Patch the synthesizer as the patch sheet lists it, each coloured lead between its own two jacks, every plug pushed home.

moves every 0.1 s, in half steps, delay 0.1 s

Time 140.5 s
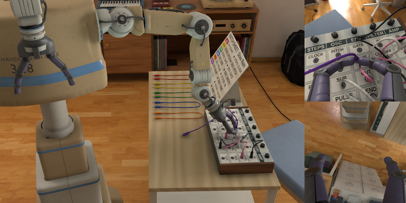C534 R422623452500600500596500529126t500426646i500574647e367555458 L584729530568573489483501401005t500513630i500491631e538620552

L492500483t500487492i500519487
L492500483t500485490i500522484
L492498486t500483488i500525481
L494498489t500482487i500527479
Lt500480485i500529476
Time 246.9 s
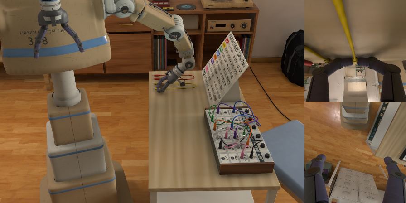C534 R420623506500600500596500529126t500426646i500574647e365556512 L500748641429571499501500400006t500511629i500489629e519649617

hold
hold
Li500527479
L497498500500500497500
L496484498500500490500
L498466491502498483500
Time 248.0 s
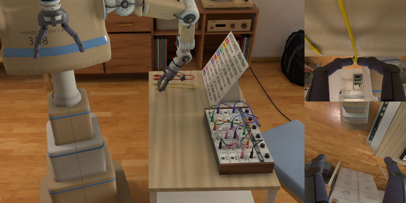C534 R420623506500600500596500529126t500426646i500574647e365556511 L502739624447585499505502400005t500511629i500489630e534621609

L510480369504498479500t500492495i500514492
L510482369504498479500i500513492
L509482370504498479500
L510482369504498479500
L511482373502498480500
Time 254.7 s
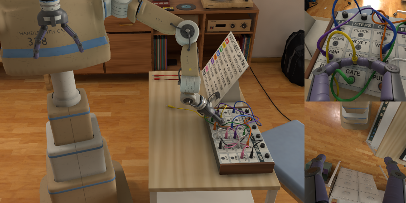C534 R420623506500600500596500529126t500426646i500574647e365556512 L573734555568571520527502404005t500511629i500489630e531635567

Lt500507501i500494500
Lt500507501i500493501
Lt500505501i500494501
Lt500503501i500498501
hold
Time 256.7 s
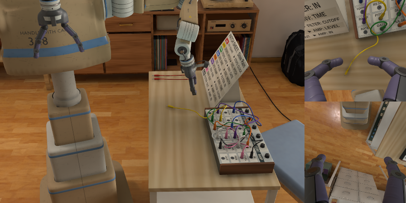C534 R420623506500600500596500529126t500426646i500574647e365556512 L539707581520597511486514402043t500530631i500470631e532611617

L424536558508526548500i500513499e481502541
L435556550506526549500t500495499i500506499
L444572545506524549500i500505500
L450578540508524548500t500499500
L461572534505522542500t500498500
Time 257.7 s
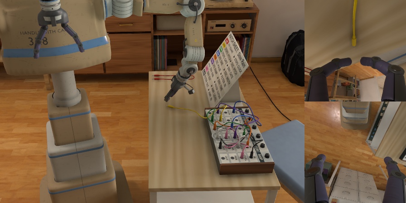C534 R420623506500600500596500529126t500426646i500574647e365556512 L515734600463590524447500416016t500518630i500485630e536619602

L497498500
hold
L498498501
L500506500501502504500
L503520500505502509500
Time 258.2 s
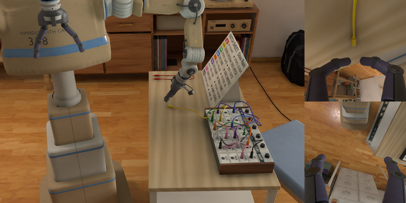C534 R420623506500600500596500529126t500426646i500574647e365556512 L515735599462589524446500416017t500517630i500484631e536620600

L506534498511504514500e496552444
L507544497512506518500e489572429
L504542499511506517500
L505532496507504512500
L500522500505502506500
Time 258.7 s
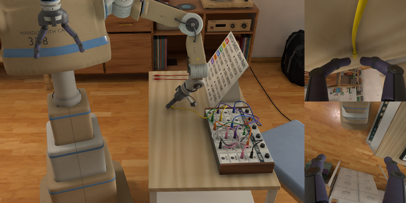C534 R420623506500600500596500529126t500426646i500574647e365556511 L517746599450580534443499418017t500517630i500484631e533635585

L498514501
L498508501500500500500
hold
hold
Lt500495500i500505500
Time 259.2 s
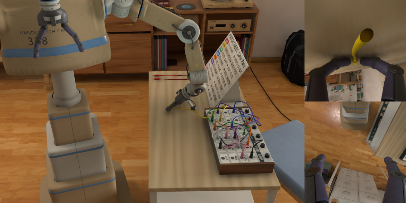C534 R420623506500600500596500529126t500426646i500574647e365556512 L517748599449579535443499418017t500517630i500484630e532638583

hold
hold
Lt500497501i500504501
Lt500501500i500502499
Lt500493495i500513492
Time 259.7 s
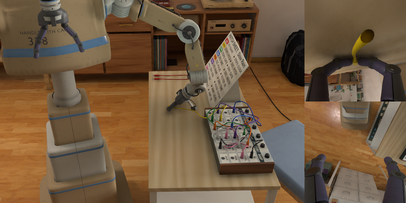C534 R420623506500600500596500529126t500426646i500574647e365556512 L517748599449579535443499418008t500512630i500488630e532638583

Lt500487490i500523483
Lt500484489i500525481
hold
Lt500483489i500526481
hold
hold
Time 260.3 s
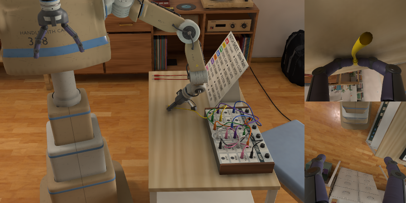C534 R420623506500600500596500529126t500426646i500574647e365556512 L517748599449579535443499418006t500511628i500489629e532638583

hold
L500480503497500493500
L502458499492500483500
L517440486486498476500
L537430470482496471500t500486491i500523484
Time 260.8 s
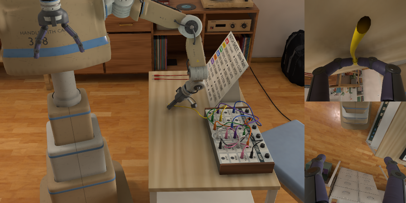C534 R420623506500600500596500529126t500426646i500574647e365556512 L518743598456584531443501418005t500511629i500489630e536627591

L559426453479496468500t500489493i500518488
L575426440480496465500t500491494i500516490
L581428435478496463500t500489493i500518488
L584428433477496462500t500487491i500521485
L587434433479496461500t500485490i500523483
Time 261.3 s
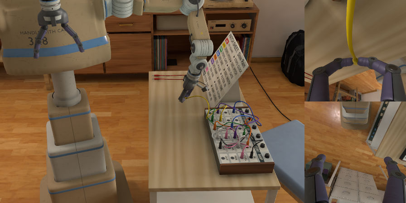C534 R420623506500600500596500529126t500426646i500574647e365556512 L538724583485598512446502416005t500511629i500489630e535613609

L590440430478494459500t500484488i500525480
L591452428475494459500t500483487i500527479
L594462425474496454500t500482487
L592474423473496453500
L592484423473496453500
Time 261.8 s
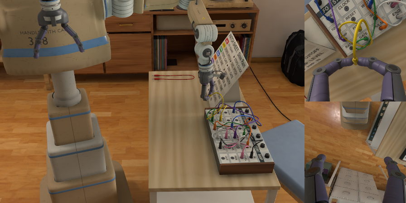C534 R420623506500600500596500529126t500426646i500574647e365556512 L564712563524597490451503413005t500511629i500489630e534611611

L591494428473494453500
L589500429474494454500
L581506435475496459500
L564516449480498465500
L541536468486498476500
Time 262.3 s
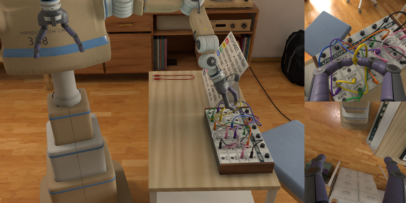C534 R420623506500600500596500529126t500426646i500574647e365556511 L589711543559576472456500410005t500511629i500489630e537617600

L519552482492500486500t500481487i500528478e501542440
L505548493
L499534498
L495520504t500483487i500528479
Lt500486490i500523484
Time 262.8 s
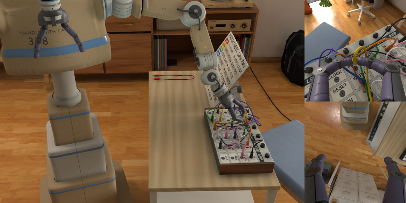C534 R420623506500600500596500529126t500426646i500574647e365556511 L593723539565569468456499410005t500511630i500489630e537625590

Lt500489493i500519489
Lt500491494i500516491
L496498501
L491504502502500499500
L487512503504500499500
L488518502
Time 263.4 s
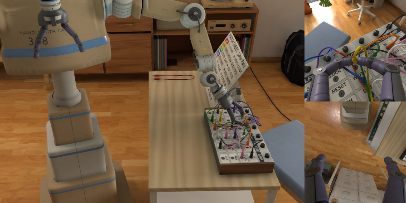C534 R420623506500600500596500529126t500426646i500574647e365556512 L593724540565569469456501410005t500511630i500489631e536626589

L493520501
L497516505
L499510511
L500504516
L501498517
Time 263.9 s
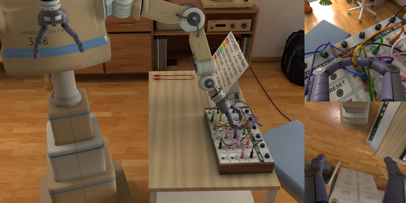C534 R420623506500600500596500529126t500426646i500574647e365556512 L592729541565569469456501410005t500511630i500489631e536629588

L502496522502498499500t500490494i500517490
L502498522t500487492i500519487
L499496506t500485491i500522485
L498496491t500484489i500524482
L496496483t500482487i500526479
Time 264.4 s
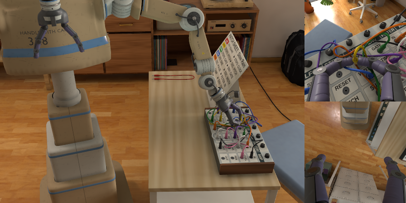C534 R420623506500600500596500529126t500426646i500574647e365556512 L593729543566569470457502410005t500511630i500490631e536628588

L495494484t500484489i500525482
L496494488t500482487i500527479
Lt500485490i500523484
Lt500489493i500518489
Lt500490494i500516491
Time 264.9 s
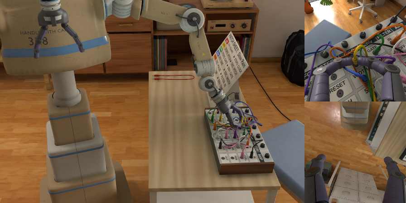C534 R420623506500600500596500529126t500426646i500574647e365556512 L592729540566569470457502410005t500511630i500489631e536629587

hold
hold
L498502501
L498506501
L496506501
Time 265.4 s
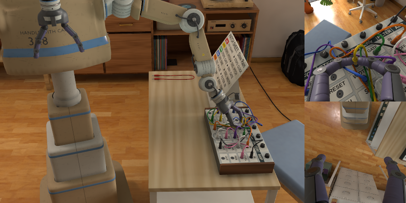C534 R420623506500600500596500529126t500426646i500574647e365556512 L592730540566569470457502410005t500511630i500490631e535629586

L497506502t500488493i500519488
Lt500486491i500521485
Lt500485490i500524483
Lt500483488i500526480
Lt500481486i500528477
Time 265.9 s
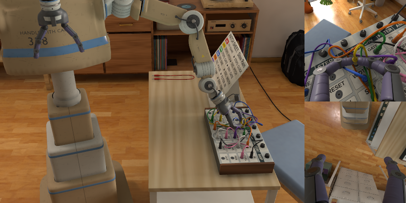C534 R420623506500600500596500529126t500426646i500574647e365556512 L592731540566569470457502410005t500511630i500489631e535630586

Lt500481485i500529476
hold
L498500501
L498504501
L497508502
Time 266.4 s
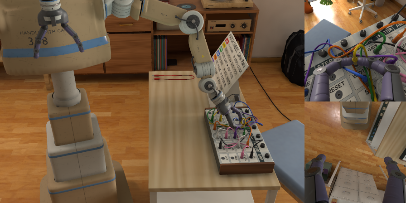C534 R420623506500600500596500529126t500426646i500574647e365556512 L592731540566569470457502410005t500511630i500489631e535631586

L497510502
L498512501
L498514501
L497514502
L498516501
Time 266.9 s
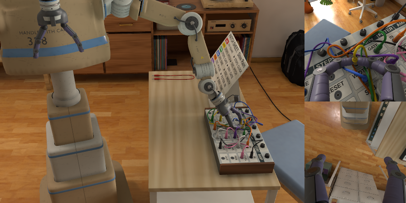C534 R420623506500600500596500529126t500426646i500574647e365556512 L592733540566569470457502410005t500511629i500489631e535632584

L498512501
L498516501
L498518501
L498520501501502502500
L497520502
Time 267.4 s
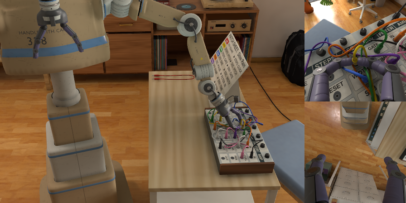C534 R419623506500600500596500529126t500426646i500574647e365556512 L592733540566569470457502410006t500511629i500489630e534633584

L497520502
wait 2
L497508502t500482488i500529479
L497498502t500490494i500519488
L497496502t500501499i500503497
Lt500506501i500495500
